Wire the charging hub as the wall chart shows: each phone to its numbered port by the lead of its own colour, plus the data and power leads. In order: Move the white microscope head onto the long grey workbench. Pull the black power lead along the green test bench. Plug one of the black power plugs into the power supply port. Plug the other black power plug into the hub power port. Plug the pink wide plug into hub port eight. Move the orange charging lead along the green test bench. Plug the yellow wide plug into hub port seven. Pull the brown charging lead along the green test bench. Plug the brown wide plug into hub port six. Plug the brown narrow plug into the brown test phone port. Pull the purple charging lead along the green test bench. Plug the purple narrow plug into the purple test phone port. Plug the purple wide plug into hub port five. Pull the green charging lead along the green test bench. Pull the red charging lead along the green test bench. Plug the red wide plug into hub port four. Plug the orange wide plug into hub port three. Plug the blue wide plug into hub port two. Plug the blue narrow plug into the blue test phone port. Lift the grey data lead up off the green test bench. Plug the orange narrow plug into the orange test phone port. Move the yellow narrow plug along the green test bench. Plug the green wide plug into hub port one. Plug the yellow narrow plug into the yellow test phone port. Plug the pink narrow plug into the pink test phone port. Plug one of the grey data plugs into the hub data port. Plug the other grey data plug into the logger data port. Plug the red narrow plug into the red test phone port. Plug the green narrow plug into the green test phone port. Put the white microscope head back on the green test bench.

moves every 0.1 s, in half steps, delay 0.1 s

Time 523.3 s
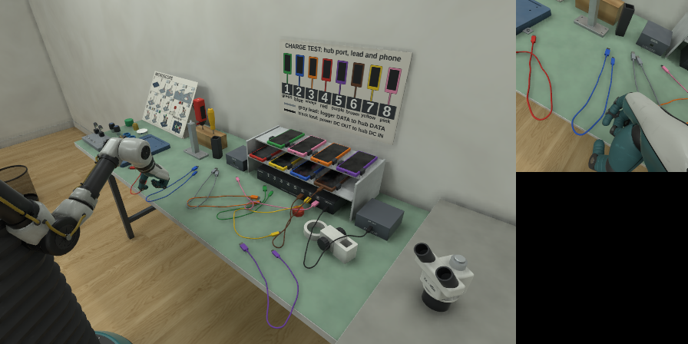C532 R396656478460592500559526576012t517527607i517566608m507543574r490540566l479539560e367627390

hold
R498498501
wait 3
R521494484502502499500t500502499i500498499
R547490469t501505498i501496498m500501498r500500498l500501498
R570494453502504499500t500502499i500498499m500501500r500501500l501500500
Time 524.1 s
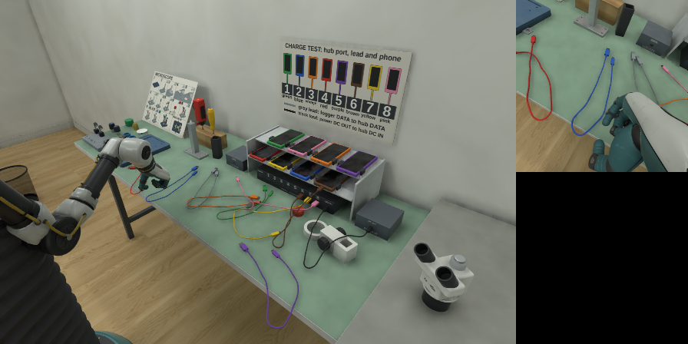C532 R398656478460592500560526576012t517527607i517566608m507543574r490540566l479539560e369627389

R582502446503506498500t500504499i500497499m500500498r500500499l500500499
R587504442503506498500t500498501i500501501m500500501r500500501l500500501
R587504442502506496500t500499501
R585504441504506495500
R585504441504506495500
